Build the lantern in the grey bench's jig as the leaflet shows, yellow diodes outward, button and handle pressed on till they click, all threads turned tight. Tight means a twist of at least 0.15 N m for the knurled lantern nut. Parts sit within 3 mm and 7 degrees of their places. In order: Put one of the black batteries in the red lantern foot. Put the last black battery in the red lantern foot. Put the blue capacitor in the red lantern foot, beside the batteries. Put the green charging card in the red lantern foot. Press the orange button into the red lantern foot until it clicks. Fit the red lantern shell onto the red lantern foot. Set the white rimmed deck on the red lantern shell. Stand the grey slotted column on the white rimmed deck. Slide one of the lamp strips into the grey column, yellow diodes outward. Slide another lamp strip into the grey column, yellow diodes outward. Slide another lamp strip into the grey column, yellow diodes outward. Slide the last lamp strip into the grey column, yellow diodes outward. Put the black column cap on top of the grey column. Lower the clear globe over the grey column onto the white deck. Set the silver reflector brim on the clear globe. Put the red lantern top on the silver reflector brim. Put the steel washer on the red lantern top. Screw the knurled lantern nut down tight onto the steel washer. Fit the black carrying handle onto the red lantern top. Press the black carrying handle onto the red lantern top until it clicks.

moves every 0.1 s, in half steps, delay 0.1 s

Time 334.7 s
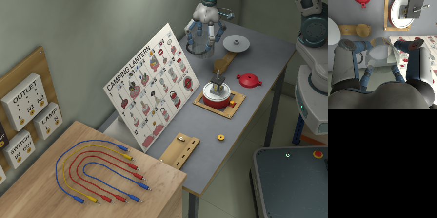C547 R534794622491599487404488475086t500448657i553500657m500553657r447500657e606711623

R537444385
R533452382
R531472382
R528502391
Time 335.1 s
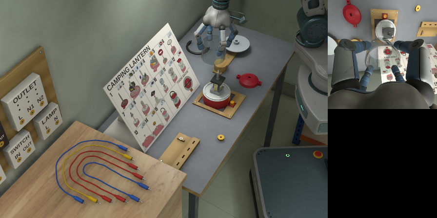C547 R541783599492599487404489475086t500448657i553500657m500553657r447500657e616706616

R517554428
R507598470
R502616498
R500610502
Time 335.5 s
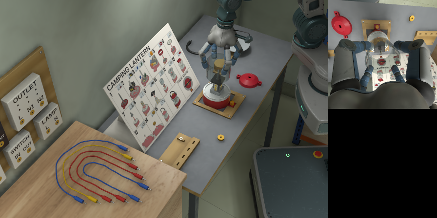C547 R544796586493599487404490475086t500448657i553500657m500553657r447500657e615706611

R500582502
R500554502500500502500e481512497
R500526502e494510501
hold
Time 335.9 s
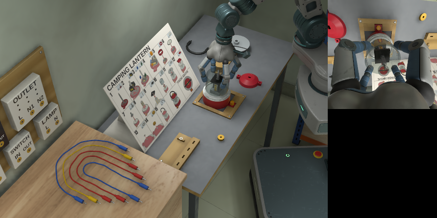C547 R544811586493599487404489475086t500448657i553500657m500553657r447500657e609708610

hold
hold
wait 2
R498504498
R498508498
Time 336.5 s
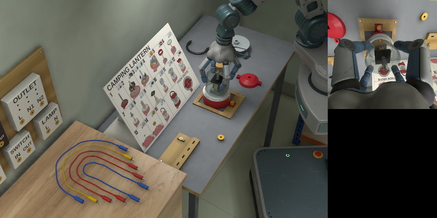C547 R544812586492599487404489475086t500448657i553500657m500553657r447500657e609709610

R498510498
R500508500
R500506500
R500506500
